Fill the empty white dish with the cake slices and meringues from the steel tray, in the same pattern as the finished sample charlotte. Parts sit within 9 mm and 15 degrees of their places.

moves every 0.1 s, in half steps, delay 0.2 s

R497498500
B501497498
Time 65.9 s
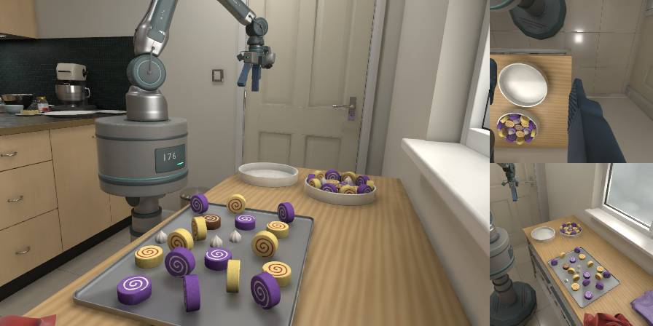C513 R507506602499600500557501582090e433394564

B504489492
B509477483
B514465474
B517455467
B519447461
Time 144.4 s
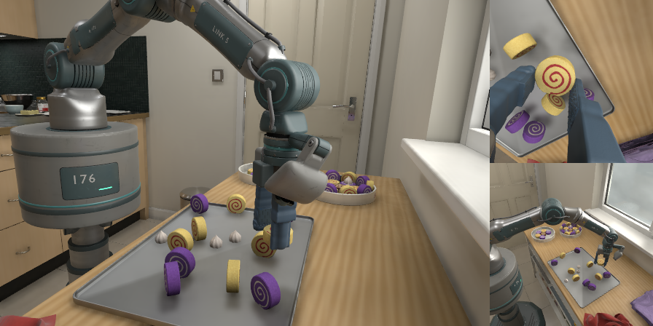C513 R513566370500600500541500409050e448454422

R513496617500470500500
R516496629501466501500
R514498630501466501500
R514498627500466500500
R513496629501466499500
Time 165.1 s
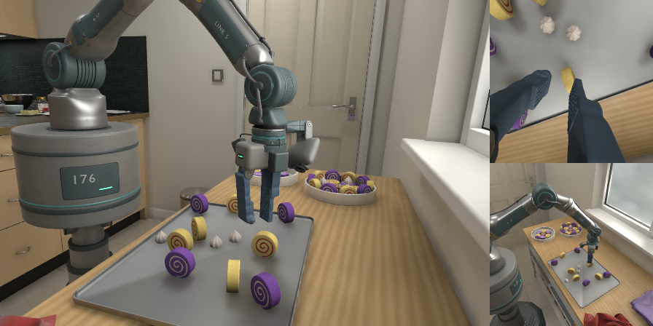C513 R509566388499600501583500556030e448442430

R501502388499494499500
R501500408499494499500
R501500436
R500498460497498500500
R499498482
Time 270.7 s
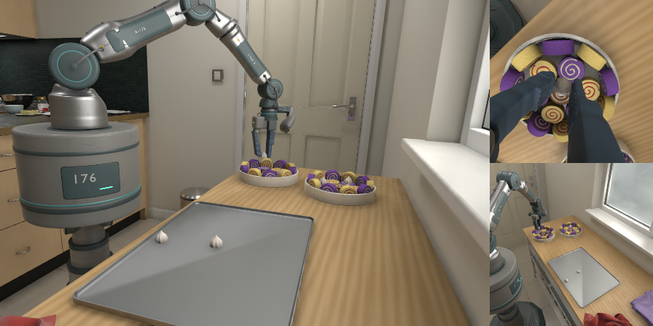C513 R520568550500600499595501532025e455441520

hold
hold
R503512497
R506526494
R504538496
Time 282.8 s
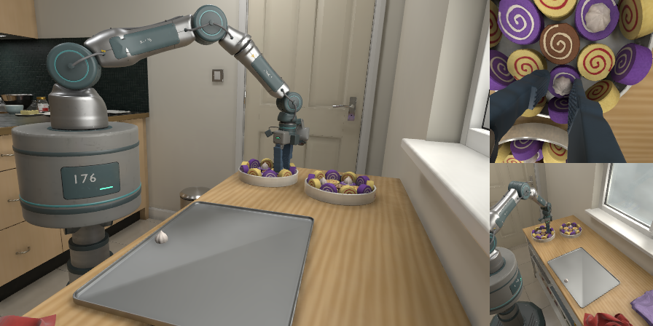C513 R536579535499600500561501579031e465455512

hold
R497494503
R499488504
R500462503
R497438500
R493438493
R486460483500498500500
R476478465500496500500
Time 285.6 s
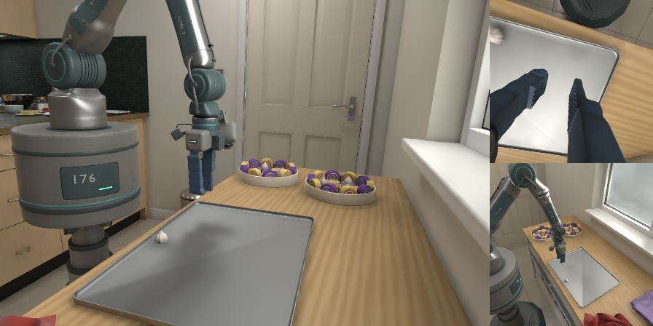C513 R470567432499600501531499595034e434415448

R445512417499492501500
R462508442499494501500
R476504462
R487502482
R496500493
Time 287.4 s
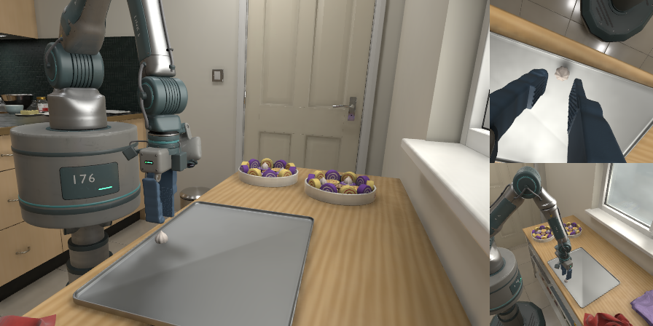C513 R456575409499600501524499597034e431423431

R497526494
R497512492
R497508494500500500492
R497506497
R497506500
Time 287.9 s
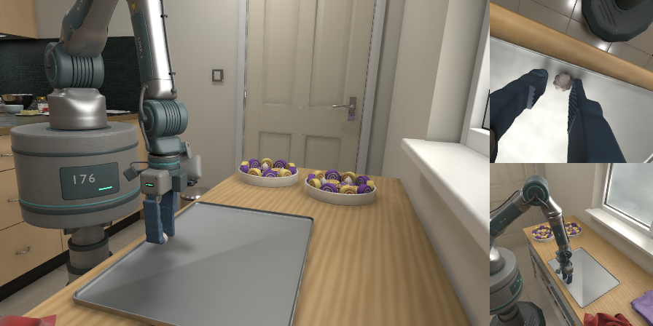C513 R456584408499600501524499597034e434428427

R499502501
hold
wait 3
R499500501500500500497
hold
hold
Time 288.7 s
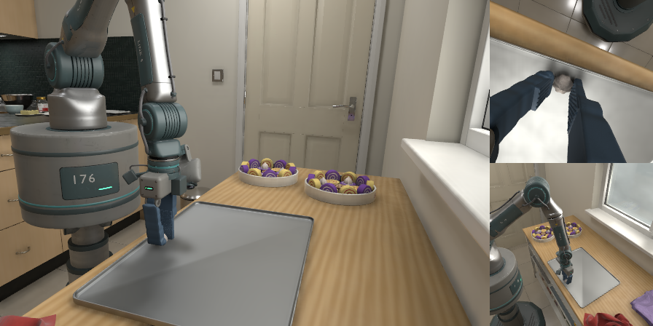C513 R455585407499600501524499597026e434429427

hold
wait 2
R499490501
R499480501
R499460501
R499444501
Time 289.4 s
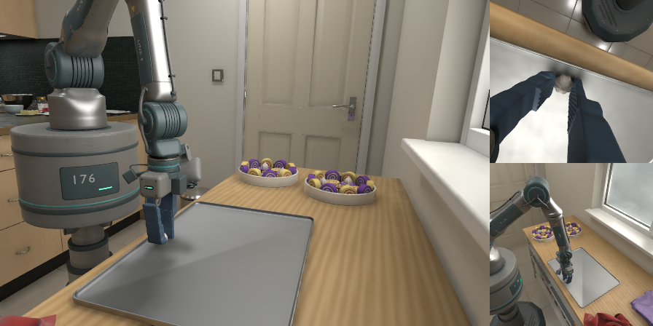C513 R456583407499600501524499597024e433428428

R500432508499498499500
R506432520500494500500
R516446541500490500500
R527466561500484500500
R538484589500476500500
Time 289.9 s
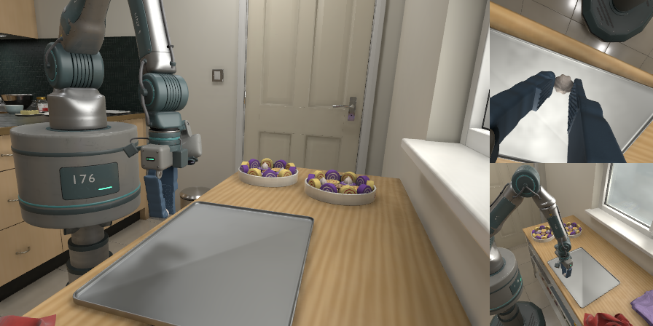C513 R457568411500600500521500598024e428416437

R548494613501472501500
R553498626501470501500
R553498629500468500500
R553498626501468499500
R553498626501468499500
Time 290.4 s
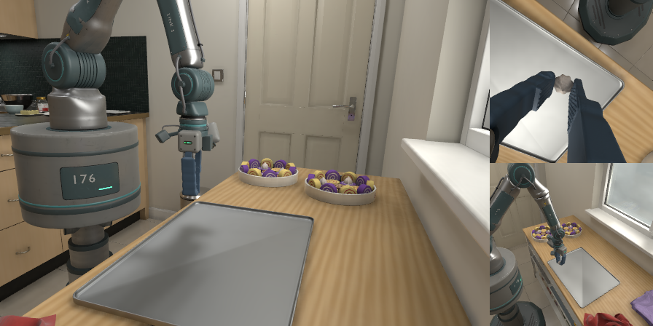C513 R469566439498600499496501600024e436414455

R553498626503468500500
R554498627503468500500
R553498626504468499500
R553498626503468497500
R553498626501468499500
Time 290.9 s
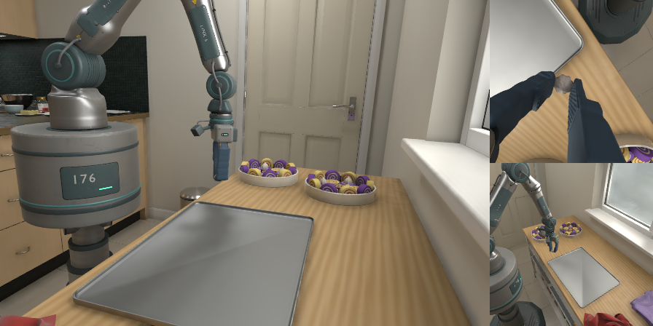C513 R483566472498600499468501595024e443415476

R554498627503468500500
R554498627503468500500
R553498626503468500500
R553500626503468497500
R553502623504470499500
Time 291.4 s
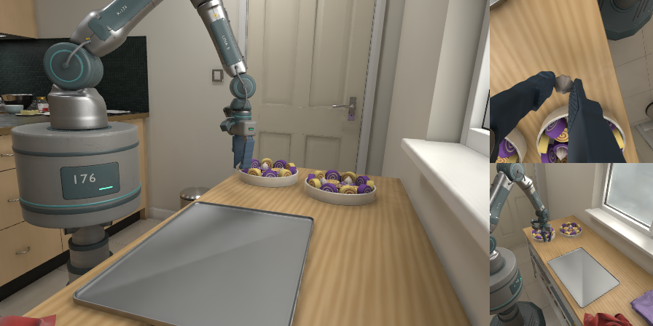C513 R497566504498600498442501582024e448421496

R547504609503474500500
R538504589501478499500
R526502562501484499500
R516500541501490499500
R507498518501494499500
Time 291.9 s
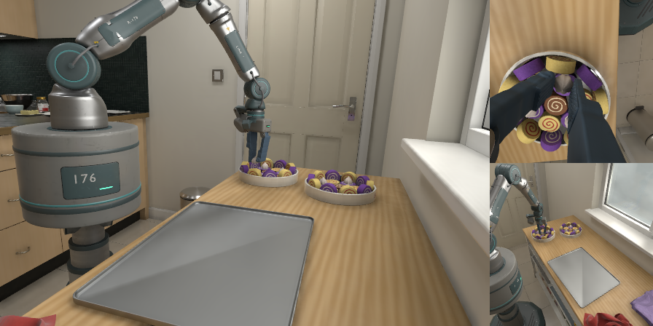C513 R507568529499600498426500567024e451429509

hold
hold
hold
R499498501
R500506500
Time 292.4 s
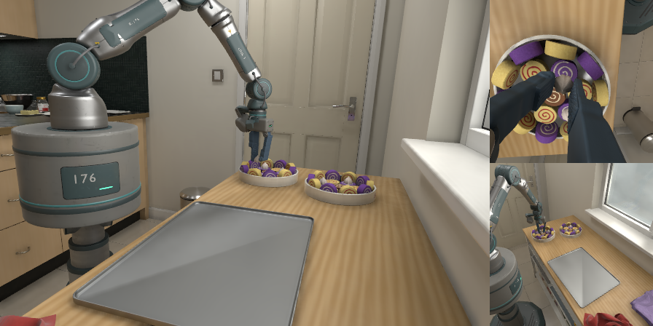C513 R508568532499600499424500565024e451430511

R503518500
R503530500
R501536501
R499534499
R499526499
R497516500
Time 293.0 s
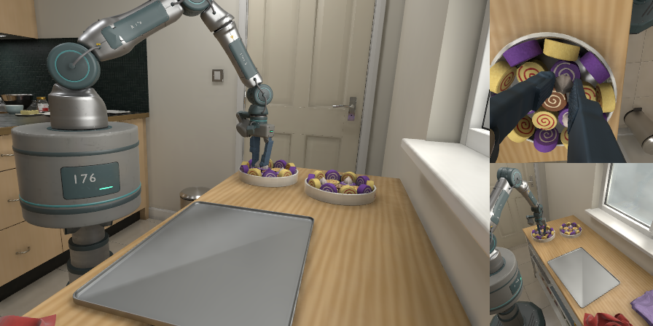C513 R509575532499600499424500565024e455435512

R499508501
R499502501
R497500500
R497498500500500500507
R497498500
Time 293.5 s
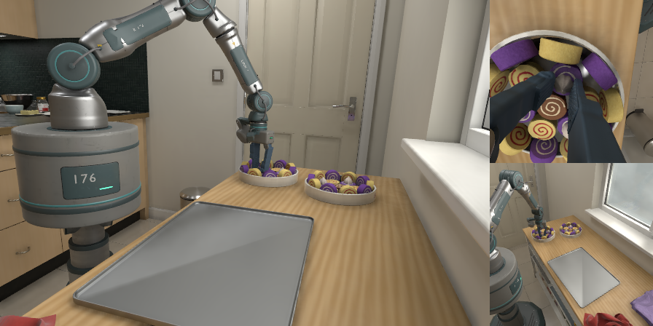C513 R510579532499600499424500565024e456437512

hold
hold
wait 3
R496494501
R494488503
R494462503
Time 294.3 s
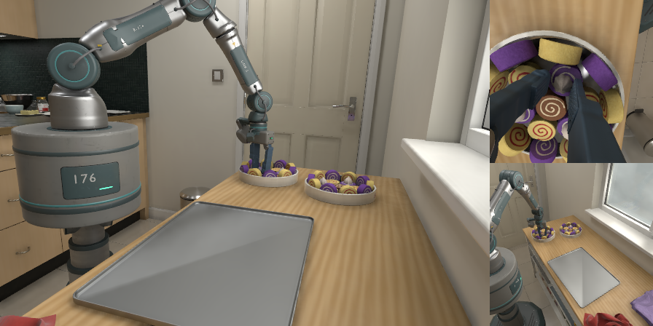C513 R509579532499600499424500565031e456437512

R496434501
R493418499
R484422496
R469434489500502500500
R452446480500502500528
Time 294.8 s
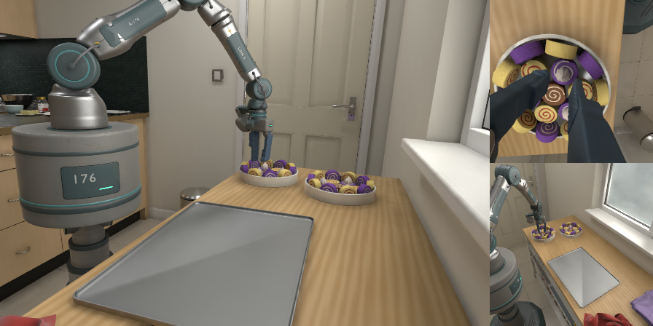C513 R508564531500600499424500565031e449427510

R431464470
R415476463500502500500
R407488461500504503500
R409494461
R421500466499502501500
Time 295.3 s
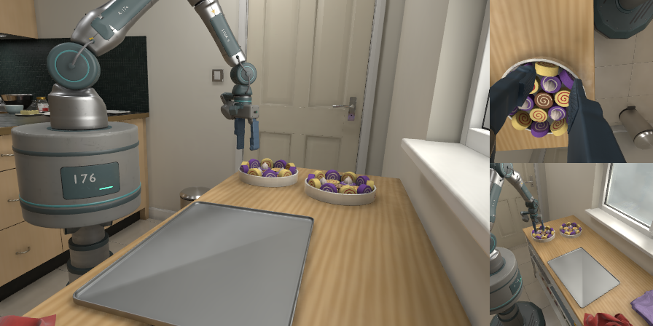C513 R490555524500600500426500567059e437414505

R435498472500502500500
R452498480
R467498487499502501500
R483498494
hold
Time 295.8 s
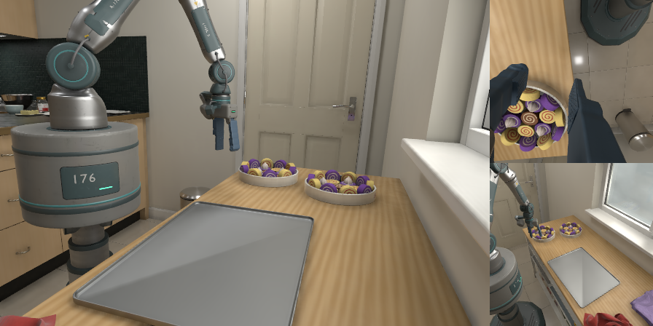C513 R476556517500600500427500568059e431408501

hold
R497498500
hold
hold
hold
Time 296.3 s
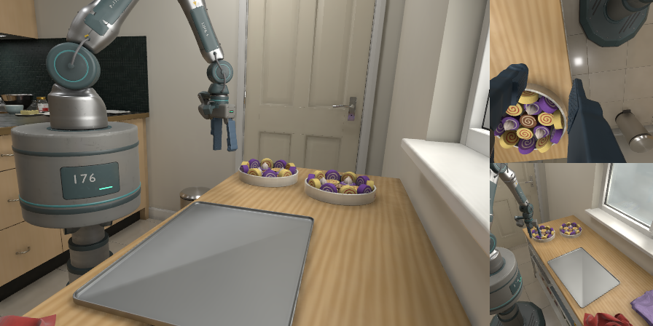C513 R475556517499600499427500568059e431408501

R497498500
hold
hold
hold
hold
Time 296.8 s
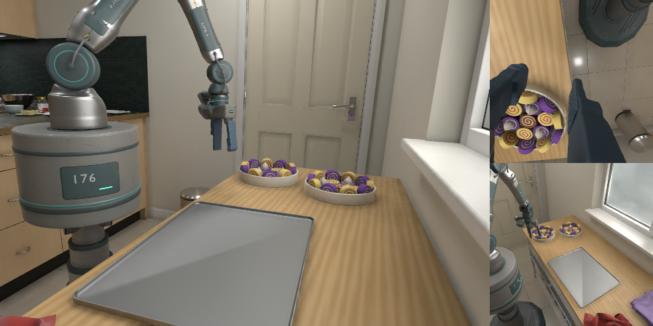C513 R475556517499600499427500568059e431408501

done
